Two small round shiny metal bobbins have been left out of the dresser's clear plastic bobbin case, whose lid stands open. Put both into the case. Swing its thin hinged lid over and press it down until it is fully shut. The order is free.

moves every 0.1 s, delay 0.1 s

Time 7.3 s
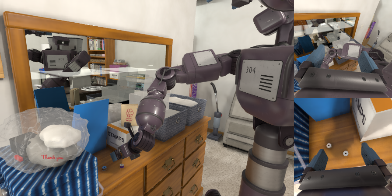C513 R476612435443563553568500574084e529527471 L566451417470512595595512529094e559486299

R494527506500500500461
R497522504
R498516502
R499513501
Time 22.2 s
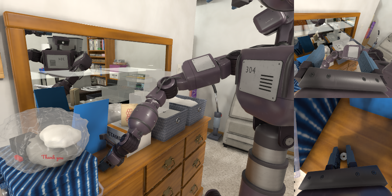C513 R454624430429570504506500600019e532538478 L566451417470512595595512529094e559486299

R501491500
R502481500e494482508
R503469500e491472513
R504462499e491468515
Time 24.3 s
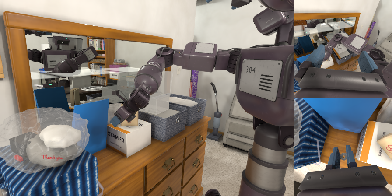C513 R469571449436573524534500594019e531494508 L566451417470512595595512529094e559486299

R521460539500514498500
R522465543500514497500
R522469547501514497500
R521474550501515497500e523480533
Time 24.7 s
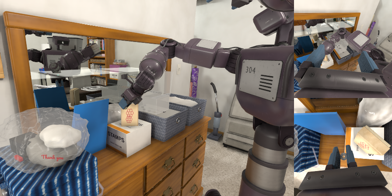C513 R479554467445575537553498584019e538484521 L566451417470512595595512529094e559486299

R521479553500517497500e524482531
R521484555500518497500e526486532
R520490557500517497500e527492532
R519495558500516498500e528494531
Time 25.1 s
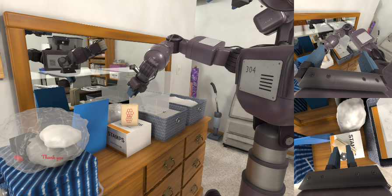C513 R487548489458577548571496570019e548478534 L566451417470512595595511529094e559486299

R518497558500515498500
R518499557501515498500
R518501557501514497500
R517501557500514498500
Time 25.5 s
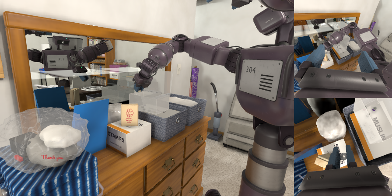C513 R494547512471578556584493554019e560477546 L566451417470512595595512529094e559486299

R517500557500514498500
R518499557500514498500e530498520
R518500557500514498500e529496517
R517500556500513498500
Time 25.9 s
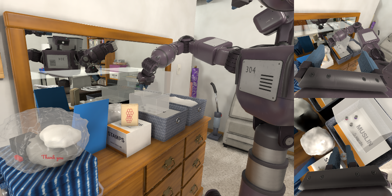C513 R500547533482578559592492538019e573477555 L566451417470512595595512529094e559486299

R517500556500513498500
R518500556500514498500
R518500556500514498500
R517500554501513498500
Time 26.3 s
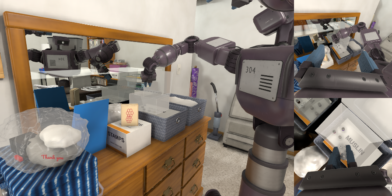C513 R508547559498579561598489518019e583478561 L566451417470512595595512529094e559486299

R516500550501512498500
R513500540500510498500
R509500528500507499500
R504499514
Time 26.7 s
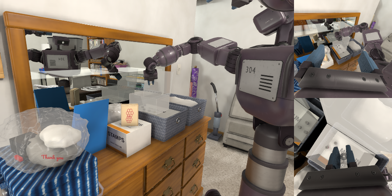C513 R513547575508579561599486504019e588478563 L566451417470512595595512529094e559486299

hold
R500500500500500500500
hold
R500502500
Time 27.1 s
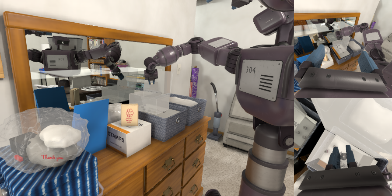C513 R514547577509579561599486503019e589479563 L566451417470512595595512529094e559486299

R500511500
R500523500
R500537499e485506496
R500545499
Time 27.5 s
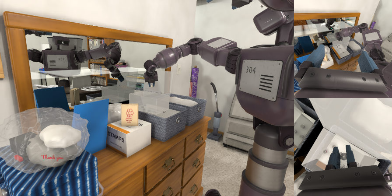C513 R514558577509578561599486503019e585480563 L566451417470512595595512529094e559486299

R500547499
R500546499
R500544500
R500541500500500500500
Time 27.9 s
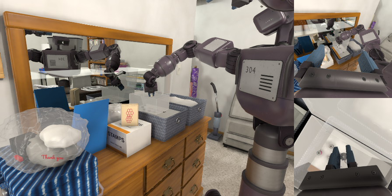C513 R514577577509579561599486503019e578486561 L566451417470512595595512529094e559486299

R500533500
R500524499
R500517499
R500514499
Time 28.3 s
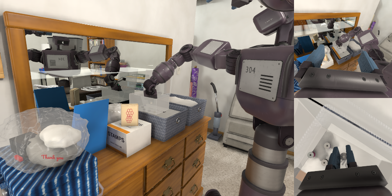C513 R514586577510578561599486503019e573492559 L566451417470512595595512529094e559486299

R500512500
R500511501500500500512
R500507500
hold
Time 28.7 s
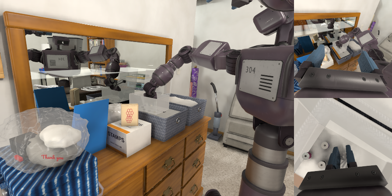C513 R514590577510578561599486503026e572494559 L566451417470512595595512529094e559486299

hold
hold
hold
R500487500
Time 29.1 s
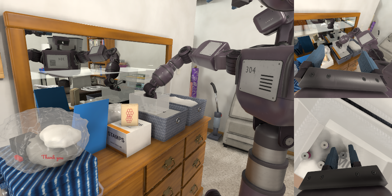C513 R514590577509578561599486503031e572494559 L566451417470512595595512529094e559486299

R500471500e509484503
R500455501e517475505
R501447500
R501442501
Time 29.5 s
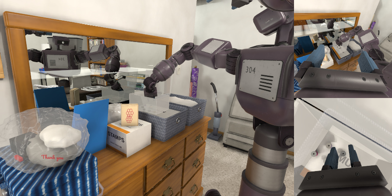C513 R514574577509579561599486503031e578486561 L566451417470512595595512529094e559486299

R501441500
R504442499
R508445497500498500503
R510454496500491501500
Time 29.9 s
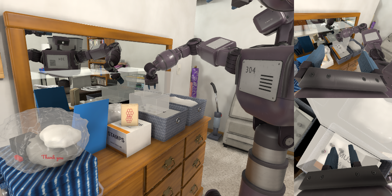C513 R515551576508579561599486504031e589479564 L566451417470512595595511529094e559486299

R511463495500484502505
R513468494500481503500
R516469493500480504505
R517469492500480504500
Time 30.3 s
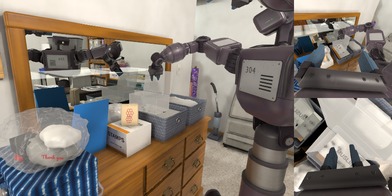C513 R522535573487579560595491532038e606476567 L566451417470512595595511529094e559486299

R518469492500480503500
R518470491499480503500
R518470491499480503505e546507501
R519469491499481503500
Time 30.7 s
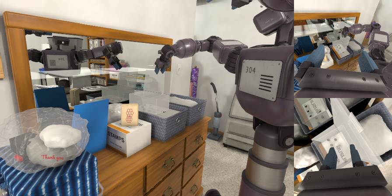C513 R528524570470578554584495554043e625477568 L566451417470512595595511529094e559486299

R519470491499481503500
R517473492500480503500
R516478495500481503503
R521487503500486502500
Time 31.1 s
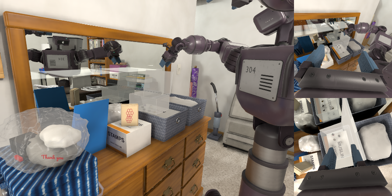C513 R535513566453577543566499575046e641481567 L566451417470512595595512529094e559486299

R527496512499492502500e538515491
R527509520499496501500e535516491
R523520523
R512527521
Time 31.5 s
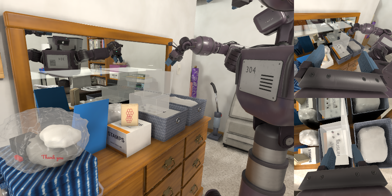C513 R545515573448577538560500580046e655486563 L566451417470512595595512529094e559486299

R502528514
R495526509
R494522506e494502503
R496513503e495502502
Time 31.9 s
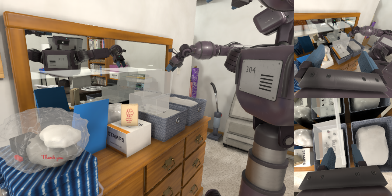C513 R545526578449577538560500580046e655486563 L566451417470512595595511529094e559486299

R498505501
hold
hold
R493500490502500498500
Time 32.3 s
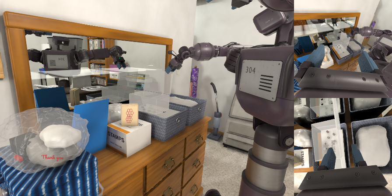C513 R544527578449577538560500580046e655487563 L566451417470512595595512529094e559486299

R484501481504500497500
R477502473506500496500
R475504471507500495500
R475507470507500495500
